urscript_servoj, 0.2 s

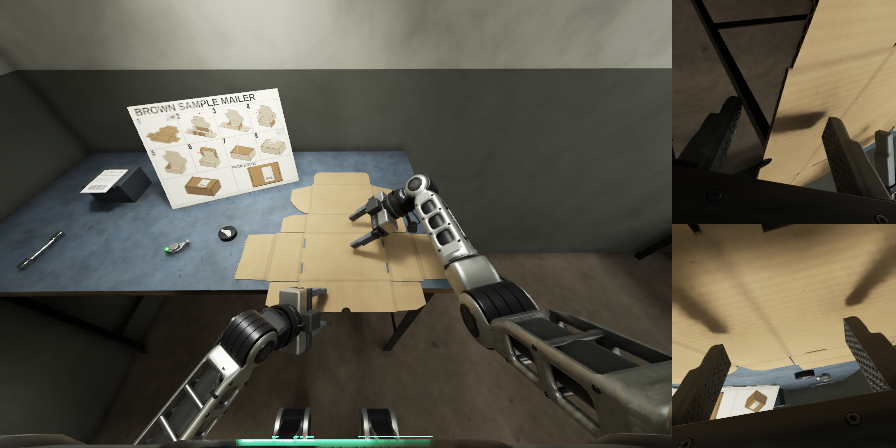R joints 36 5 -14 60 57 -86 100, 526 -53 29, 0 71 -71, -100 0 0, 90. L joints -18 15 -32 125 8 -60 116, 316 35 2, 50 -44 -75, 83 -1 56, 64. Torso joints 448. Base. Head 0 49. Camera 118 0 518, 66 0 -75, 0 -100 0
servoj([0.6301, 0.0915, -0.2477, 1.0501, 0.9927, -1.5083, 1.7484]) # right
rq_move(47) # right
servoj([-0.3117, 0.2686, -0.5525, 2.1756, 0.1318, -1.0462, 2.0284]) # left
rq_move(107) # left
set_torso([0.448])
set_base([0.000, 0.000, 0.0000])
set_head([-0.0009, 0.8487])

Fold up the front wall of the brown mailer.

servoj([0.6288, 0.0856, -0.2485, 1.0077, 0.9896, -1.4807, 1.7142]) # right
servoj([-0.3113, 0.2684, -0.5525, 2.1767, 0.1320, -1.0483, 2.0278]) # left
set_head([0.0010, 0.8488])
